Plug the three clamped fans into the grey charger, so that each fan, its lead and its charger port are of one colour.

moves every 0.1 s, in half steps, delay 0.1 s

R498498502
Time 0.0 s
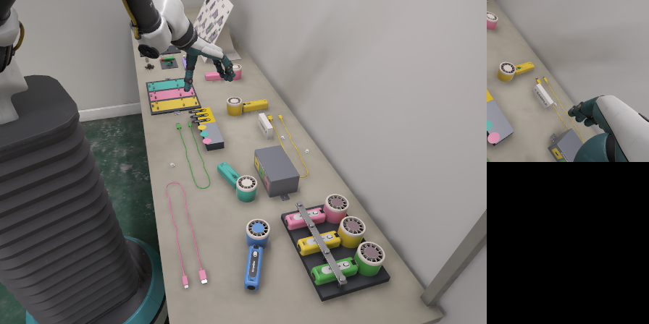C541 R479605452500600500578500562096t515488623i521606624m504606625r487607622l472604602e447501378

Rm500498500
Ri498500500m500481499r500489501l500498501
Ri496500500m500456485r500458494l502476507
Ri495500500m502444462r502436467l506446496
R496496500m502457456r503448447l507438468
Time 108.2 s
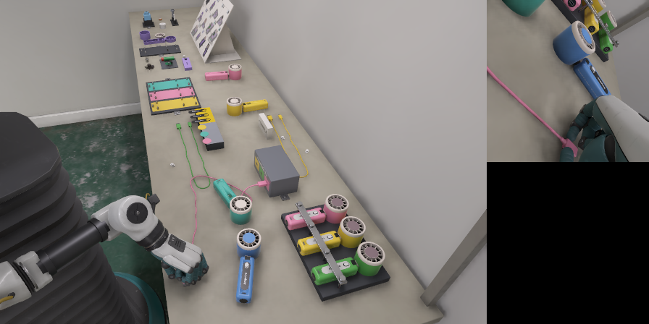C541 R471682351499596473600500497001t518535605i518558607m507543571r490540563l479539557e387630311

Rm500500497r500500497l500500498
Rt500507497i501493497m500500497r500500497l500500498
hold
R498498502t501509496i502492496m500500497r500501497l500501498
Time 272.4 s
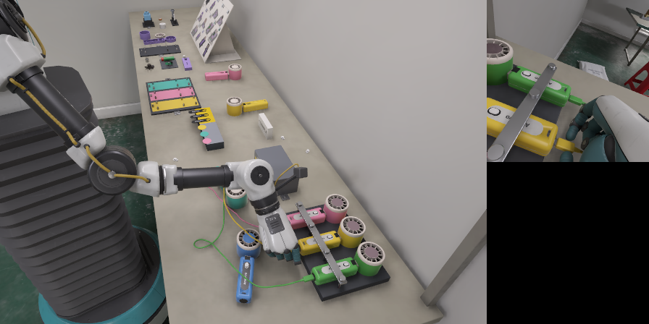C541 R534675365530595506522500402008t516529607i519561609m507545563r490543556l478542550e433620382

R496496500m500498507r500498506l501498505
R488498499m500498508r500496505l501497505
R481500496t501501500i499500499m500500506r500498505l501499506
R479500494r500501503
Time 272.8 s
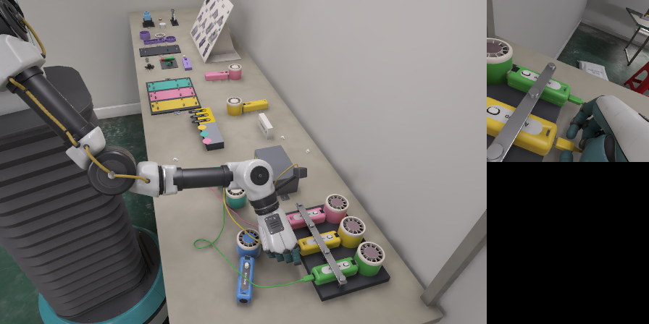C541 R533675365530595506522499402006t517532606i518562609m507543571r490540561l478539555e431621380

R481500496m499501502r500501503l500501503
R488498497r500500502l500500502
hold
Rm500500501r500499501
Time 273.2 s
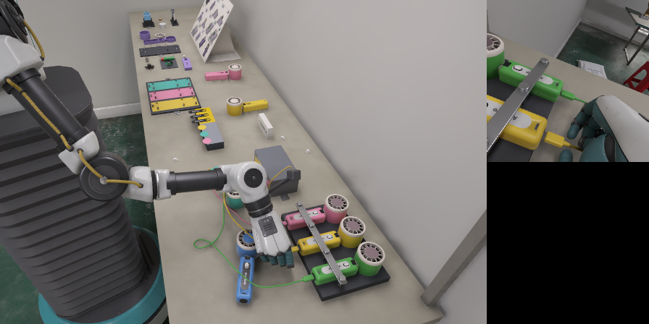C541 R530675364530595506522499402006t517532606i518562608m506544574r490541565l478539559e429622378

hold
hold
R500496502
R502494504t500505500i500495500
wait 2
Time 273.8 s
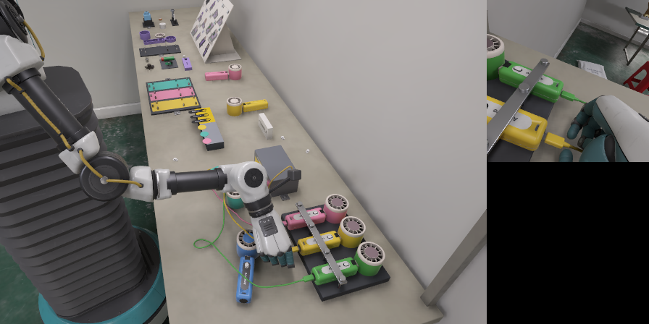C541 R531675364530595506522500402003t517534606i518560608m506544574r490540566l478539559e430622379

Rt501497500i501495500
Ri501495500
Rt500497500i500495500
Ri500499500
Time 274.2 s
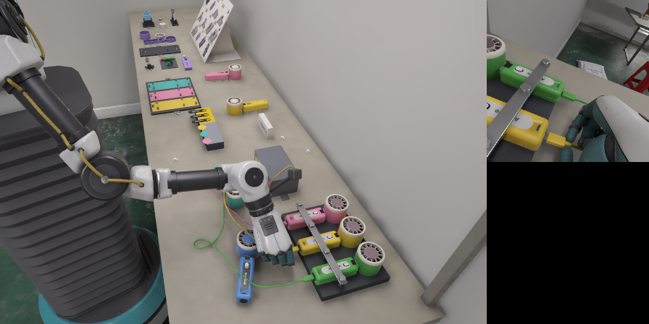C541 R531675364530595506522499402001t518533606i519555608m506544574r490540566l478539559e430622379

Rt500503499i500498498m500500499
Rt500507497i501495496m500500497r500500498l501500498
Rt501510495i502491494r500500497
Rt501507497i501493497m500500497l501501497
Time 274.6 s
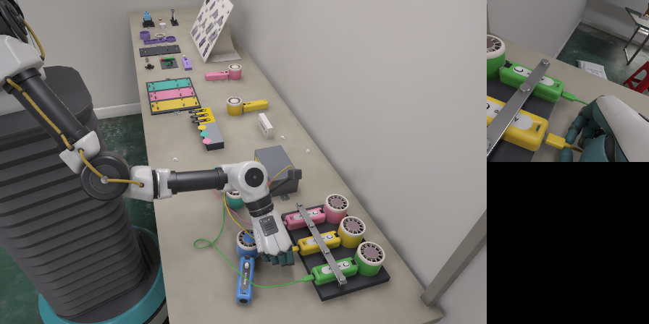C541 R531675364530595506522499402000t517536605i519552607m506544572r490540565l479539558e430622379

Rt501503499i501497499m500500497r500500497
Ri500497499m500500497r500500497l501500498
Rt501504499i501496499m500500497l500500498
Rm500500497r500500497l500500498
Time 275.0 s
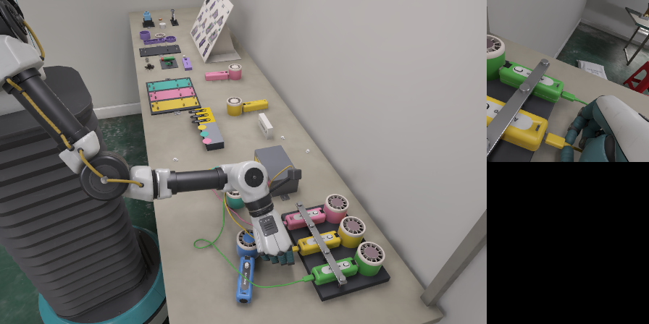C541 R531675364530595506522500402000t518536605i519552607m506544569r490540561l479540555e430622379

hold
R500496502t501506498i501495498m500500497r500501497l500501498
R502496504t501507497i501494497m500500497l500501498
R505496506t501508496i501492495l500501498
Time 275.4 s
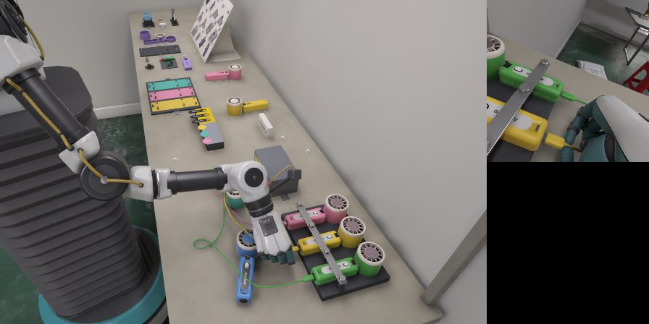C541 R531675364530595506522499402000t518536606i520552608m506544565r490540558l478541553e430622379

R507496507t501509496i501491495m500501498r500501499
R507496507t501510495i501490494r500501499l500501499
Rt502511495
Rr500501499
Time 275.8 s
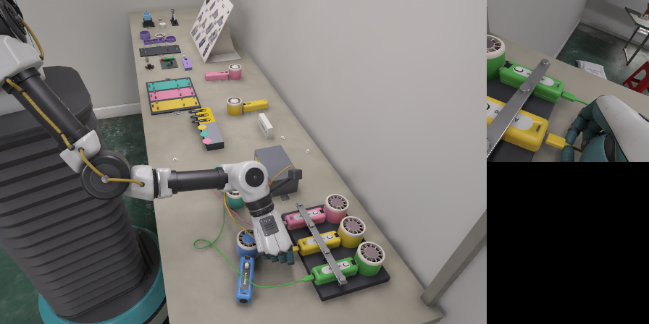C541 R531675364530595506522499402000t517537606i519552607m506545563r490542557l478542551e430621380

hold
Ri502489494r499501499
hold
R507496507
R509494509
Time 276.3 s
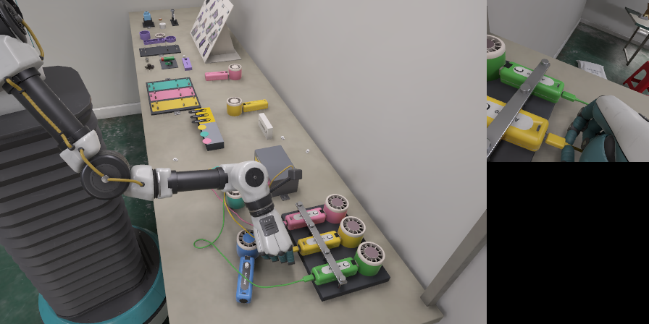C541 R531675364530595506522499402000t517538606i520552608m506545563r490543556l478542551e430621380

R509494509
R509496509
hold
hold
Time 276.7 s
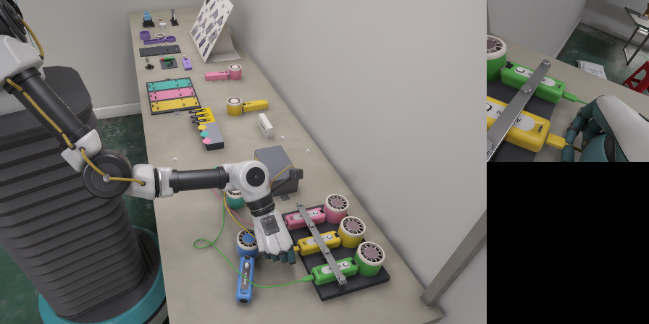C541 R532675364530595506521499402000t517538606i520552608m506545563r489542556l478542551e431621380

R502496504
R498496502
R496498500500500500500
R498498502t502511494i502489493
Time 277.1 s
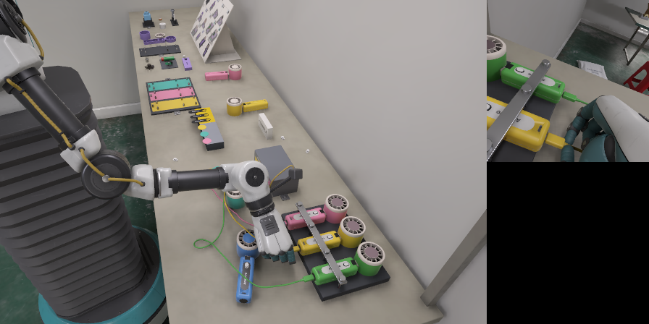C541 R532675364530595506522499402000t517537606i520552608m506545563r489542556l478542551e430622379

Rt501507496i501495495m500500502r500500502l500499501
R500496504t500499499i499505498m500498507r501498506l501497503
R500494502t500493501i498512500m500499509l501498505
R500490502t500491502i498512501m500500506r500498508
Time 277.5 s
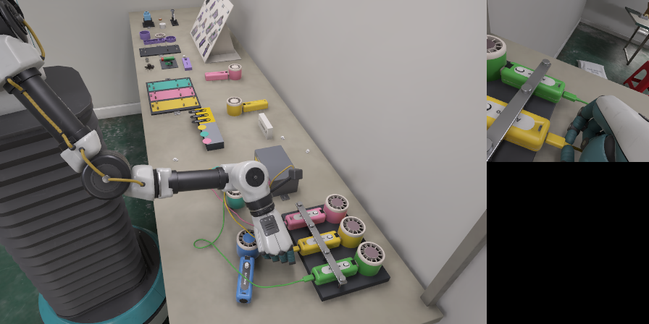C541 R532675364530595506522500402000t517537605i519554607m506543567r490541559l478540553e430621380

R498482500t501491502i499510501m500500503l500500503
R494476499t501496500i500503500m500500502r500501503
R485464496t500500499m500500503r500500501l500500502
R475454495
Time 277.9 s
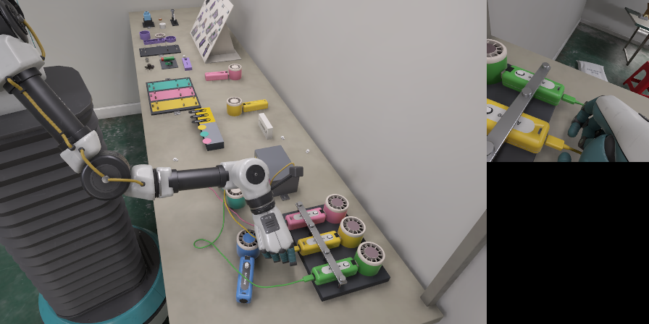C541 R531672364530595506522499402011t518528607i518565608m506543572r490540565l478540557e429621377

R471456495r500500501l500500502
R473464495
R483478496
hold
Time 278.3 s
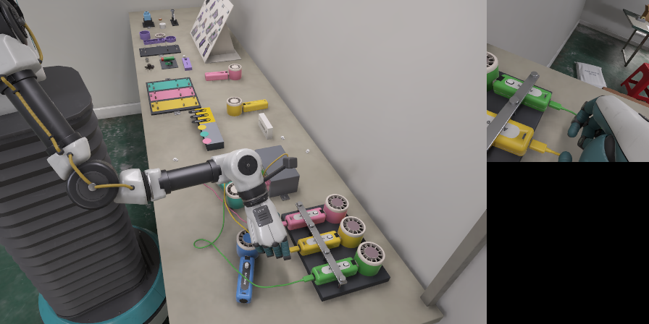C541 R526664363531595506522499402010t517529606i518565608m506544574r490540566l478540559e426620369

Rl501499501
hold
hold
hold
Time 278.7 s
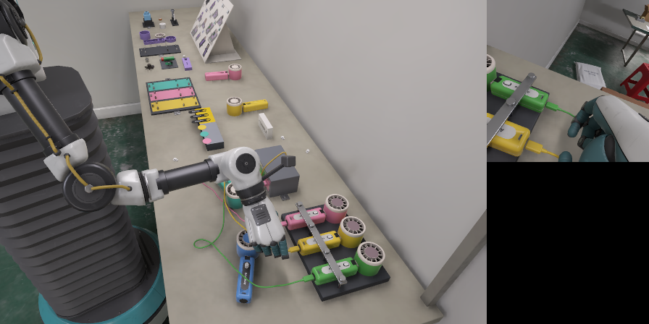C541 R526664363530595506522500402010t517530606i518565608m506544574r490540566l479539560e426620369

R497482508t500497500i499502500
R494466517
R489444531500498502500
R485432548i500501500
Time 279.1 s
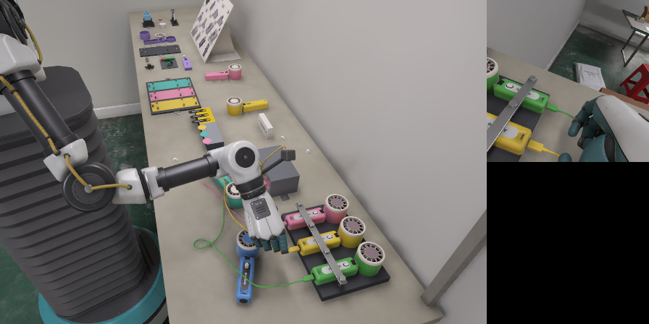C541 R525658366530595506522500402013t517527606i517567608m506544574r490540566l479539560e426619368

R481438568500498502500
R477460583
R472480596498498502500
R471490602498498504500
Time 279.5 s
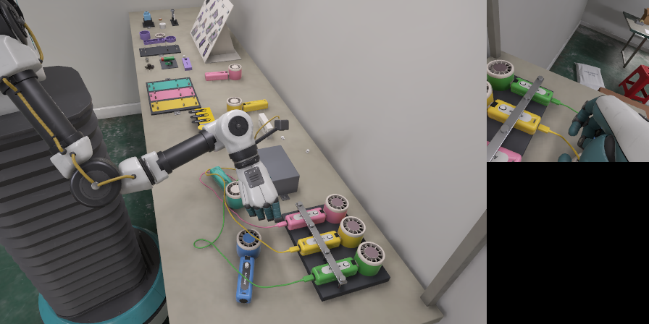C541 R521649382529596507523500403014t517527606i517567608m506544574r490540566l479539560e426624379

R469496604
R469498606500498502500
R469498604500496502500
R469498606
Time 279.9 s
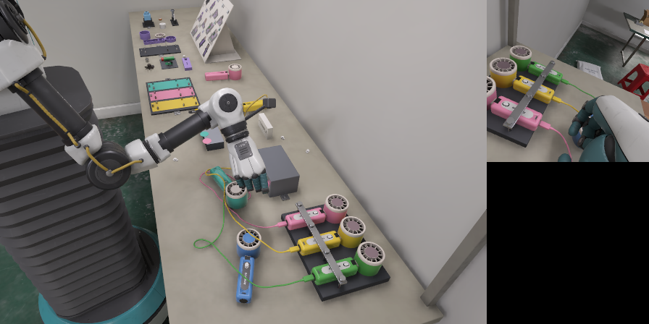C541 R514649406526596507525500403014t517527606i517567608m506544574r490540566l479539560e423629400

R467498606500498502500
R469498606500498502500
R469498604500498502500
R471504598500498502500
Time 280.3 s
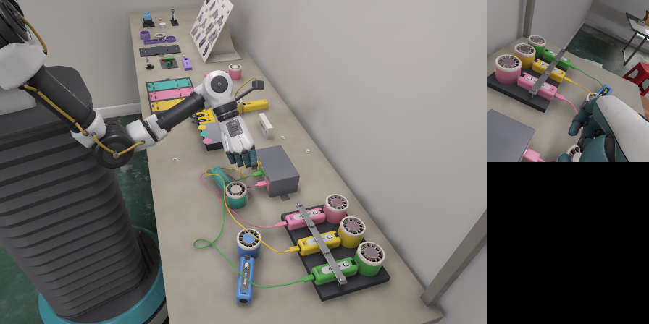C541 R508649426525597507526500404014t517527606i517567608m506544574r490540566l479539560e418630420

R476520577500498502500
R484538552500498502500
R491530525
hold
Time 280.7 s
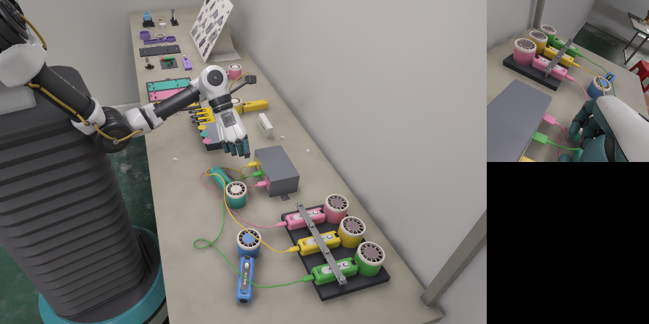C541 R505655438524597507527500404014t517527606i517567608m506544574r490540566l479539560e414629429

hold
hold
R500504498500500498500t500505500i500495500
R503514494498502498500
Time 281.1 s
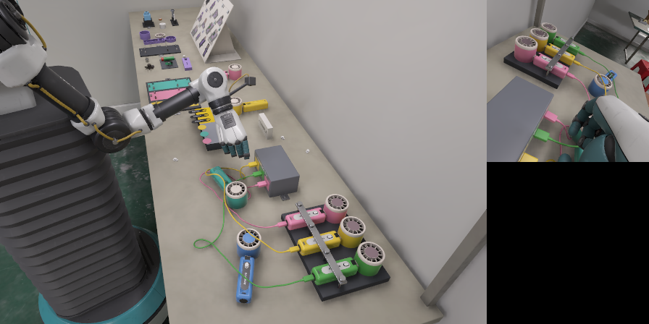C541 R505656437524597507527500404011t517529606i517565608m506544574r490540566l479539560e414629429

R510530483498504496500
R515542476497506494500i500497500
R517550472497506492500t500501500
R517550474497506492500t500498500i500499500
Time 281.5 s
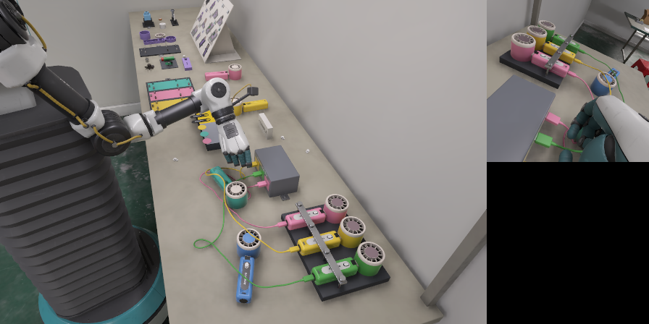C541 R508665433528596504524498403006t517532606i518562608m506544574r490540566l479539560e415630425

R512542483t501501499i501496499m500500499r500500499l500500499
R505532493500502498500t500501500i500499500m499500500
R500524500t501504499i501496499m500500499
R500518502t500501500i500502500m500500501
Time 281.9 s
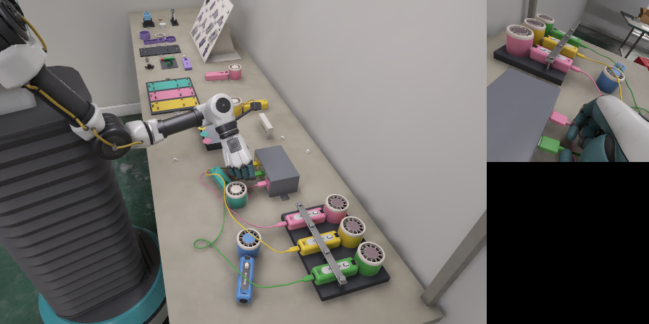C541 R511673430530595503522496402004t518533606i518559608m506544574r490540566l479539559e416630424

R500512502l500500501
R500506500r500500501
R498502500
Rt500499501
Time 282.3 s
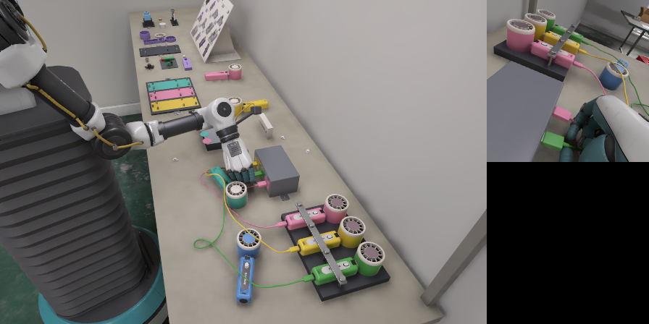C541 R511675430530595503522496402004t518533606i518561607m506544574r490540566l479539560e416630424

hold
hold
Rt500505500i500495500
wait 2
Ri500495500
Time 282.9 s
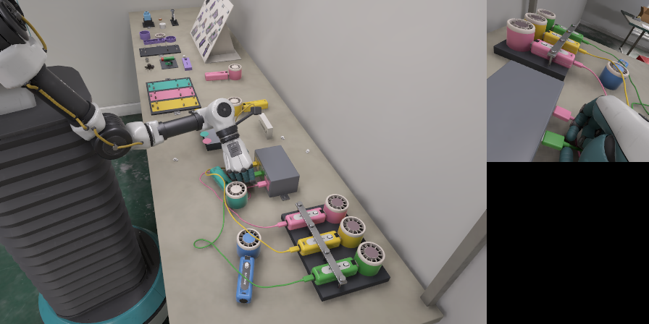C541 R511675431530595503522496402000t517536607i518557608m506544574r490540566l479539560e416630424

Rt500496500
Ri501495500
Rt500498500i500499500
Rt501503498i501498498m500500499r500500499l500500499
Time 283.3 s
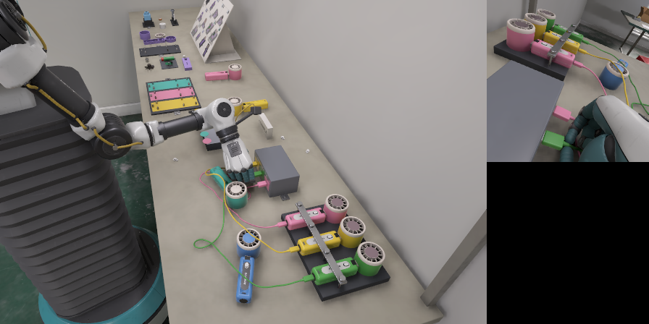C541 R511675430530595503522496402000t517534606i519553608m506543574r490540566l479539560e416630424

Rt501508497i501495497m500500497r500500497l501500497
Ri501495497
Rt500505498i500496498m500500497r500500497l501501497
Rm500500497r500500497l501501497
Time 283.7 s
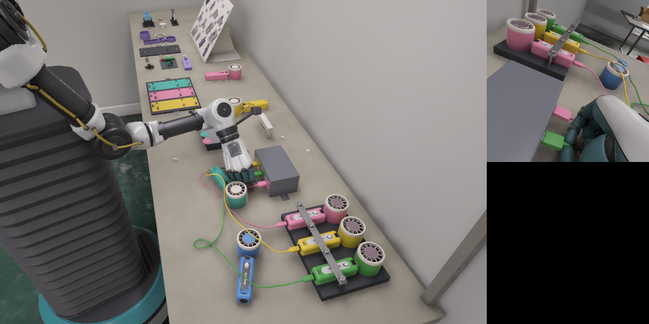C541 R511675430530595503522496402000t518537606i519552607m506544572r490540564l479539557e416630424

Rm500500497r500500497
Rm500500497r500500497l500500498
Rm500500497r500500497l500500498
hold
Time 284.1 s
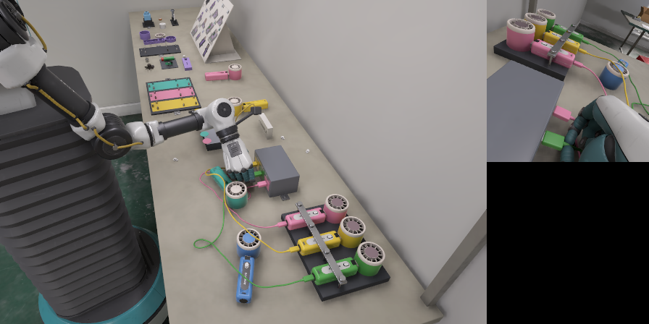C541 R511675430530595503522496402000t517537606i519552607m507544568r490540560l479540554e416630424

R500496502500502498500m500500497r500501497l500501498
R503496506500504498500
R503496506m500500497
R505496506t501506498i501495498m500501498r499501499l500501499
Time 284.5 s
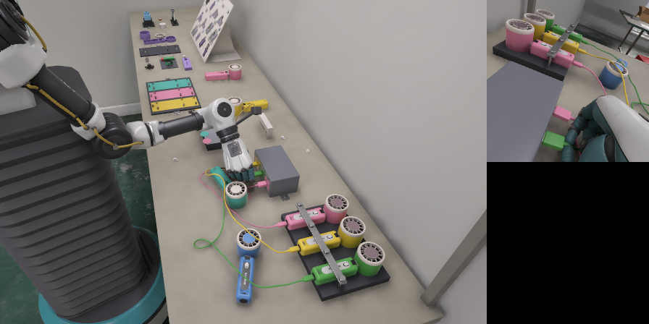C541 R511675431530595502520496402000t517537605i519552607m507544565r491541557l479541552e417629424

R505496506500500500500t502507497i501494497m500501498
Rt502508496i501493496r499501499
Rt503509496i502491495r500501499
Rt502510495
Ri502490494r500501499
R504494504
R507494505
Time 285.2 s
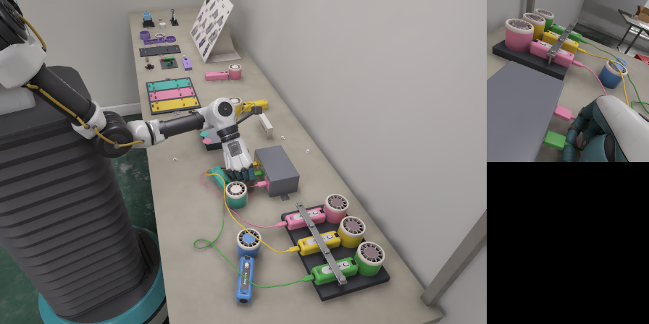C541 R511675431530595502520496402000t516538605i519552607m507545563r490543556l478541551e417629425

R507494507500502500500
R507494507
R509494507
hold
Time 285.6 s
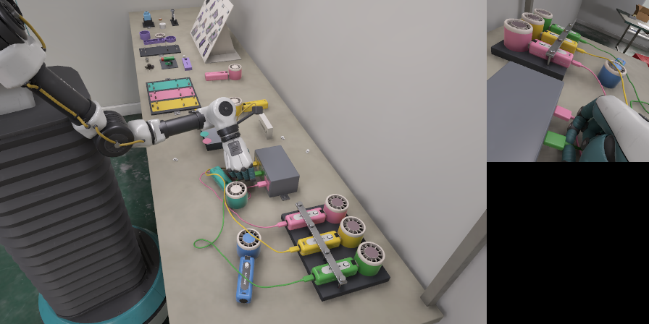C541 R511675431530595502519496402000t516538605i520553607m507545563r490543556l478541551e418629425

hold
R500496504
R496496500
R496496500
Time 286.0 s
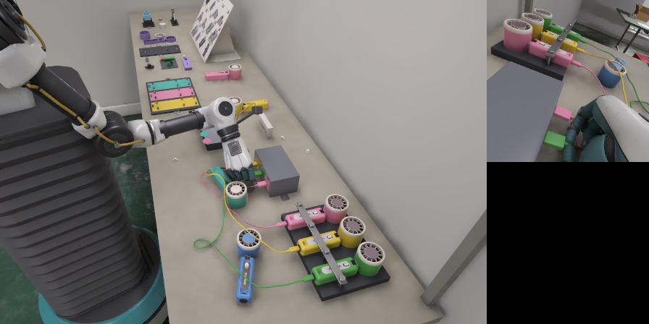C541 R511675431530595502519496402000t516538605i520552607m507545563r490543556l478541551e417629425

R496496500
Rt502506497i501494496m500500502r500499502l500500501
Rt501500499i499502499m500499506r500499503l501498505
R498498502t501495501i498508500m500497509r500498508
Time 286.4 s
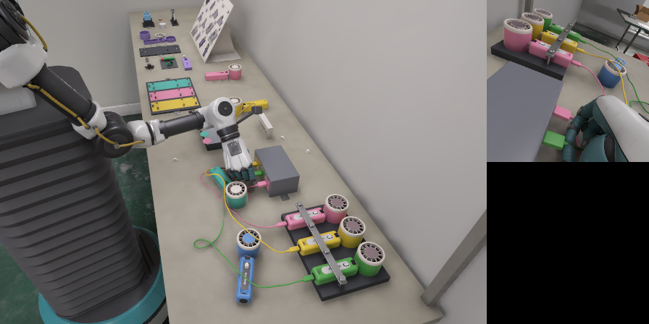C541 R511675431530595502519496402000t517538605i520553607m507544565r490542558l478541553e417629425

Rt501495501i498509501m500499508r500499505l501498507
R498496500t501495501i499508501m500500506
Rt500496501i499503501r500500502l500500503
Rr500500502
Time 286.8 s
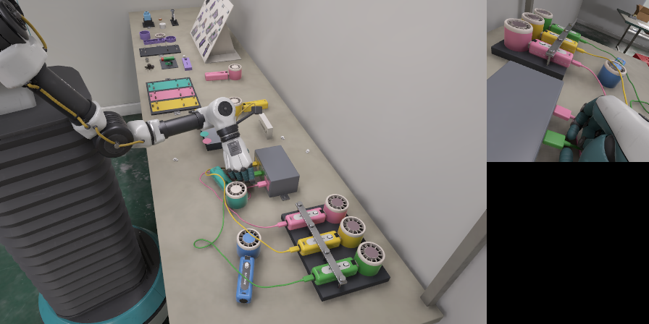C541 R511675431530595502519496402005t518533606i518562608m507543574r490541563l479539559e417629425

Ri500499500r500500502
Rr500500502
R496492500
R496484500t500500501
R496474500t500494500i499506500
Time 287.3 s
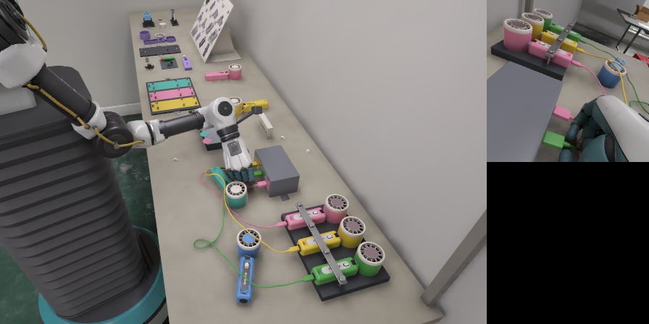C541 R511674431530595502519496402006t517531607i518562608m507543574r490541566l479539560e417629425

R494462501500498500500t500492500i499508500
R492450503
R487438506500496504500
R481432508503492506500
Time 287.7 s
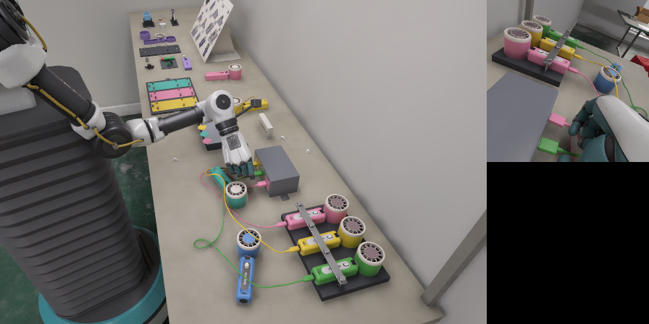C541 R510666431530595503520497402017t517524607i517569608m507543574r490541566l479539560e416630425

R477440511503490506500
R477454511503492506500
R483468508501494506500
R489478505500496504500
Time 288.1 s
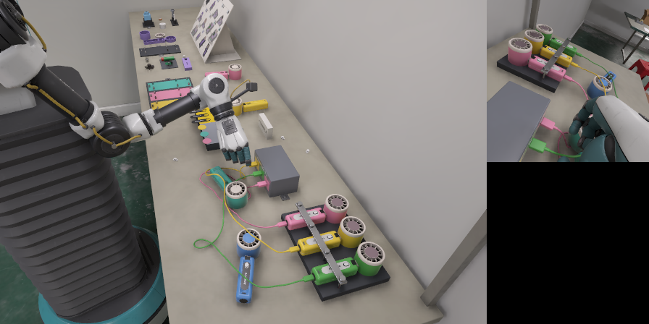C541 R506656433525597506526500403018t517523607i517570608m507543574r490541566l479539560e414630426

hold
hold
hold
hold
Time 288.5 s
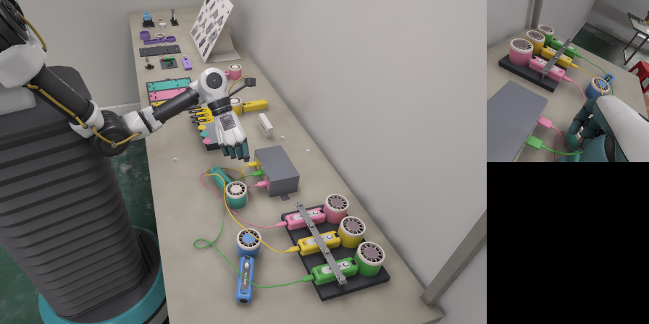C541 R505654434524597507527500404018t517523607i517570608m507543574r490541566l479539560e414630427

hold
hold
hold
hold
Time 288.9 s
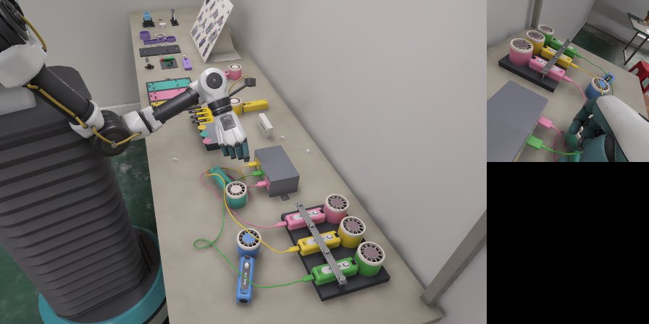C541 R505654434524597507527500404018t517523607i517570608m507543574r490541566l479539560e414630427

hold
hold
hold
hold
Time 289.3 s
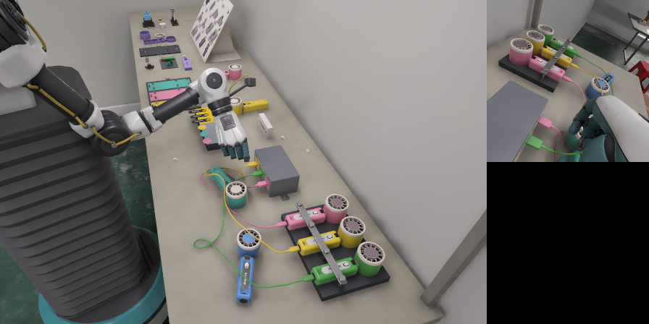C541 R505654434524597507527500404018t517523607i517570608m507543574r490541566l479539560e414630427

done
